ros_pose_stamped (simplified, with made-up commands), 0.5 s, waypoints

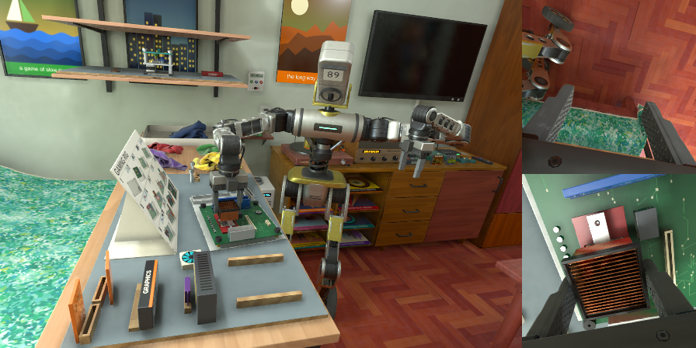R 559 -317 96, 0 0 -100, -51 86 0, 65. L 291 301 208, 0 0 -100, 92 38 0, 71. Base. Camera 1404 -118 558, -93 -11 -36, -15 99 8
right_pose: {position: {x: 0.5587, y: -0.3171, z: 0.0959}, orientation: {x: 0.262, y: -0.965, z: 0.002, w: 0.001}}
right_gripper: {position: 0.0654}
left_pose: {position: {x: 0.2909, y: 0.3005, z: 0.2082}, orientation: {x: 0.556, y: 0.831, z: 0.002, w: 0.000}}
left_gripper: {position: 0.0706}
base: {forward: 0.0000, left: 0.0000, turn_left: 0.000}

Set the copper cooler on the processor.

right_pose: {position: {x: 0.5585, y: -0.3169, z: 0.0859}, orientation: {x: 0.262, y: -0.965, z: 0.002, w: 0.000}}
right_gripper: {position: 0.0554}
left_pose: {position: {x: 0.2906, y: 0.3007, z: 0.2083}, orientation: {x: 0.556, y: 0.831, z: 0.002, w: 0.001}}
